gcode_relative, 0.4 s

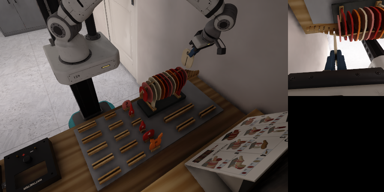R 431 461 1061, -42 1 -91, -4 -100 0, 5. Base. Camera 853 -107 1495, -55 38 -74, 55 84 3

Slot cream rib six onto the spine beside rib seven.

G91 G1 X1.0 Y3.4 Z-9.2 A-0.3 B0.1 C1.1 S0.1
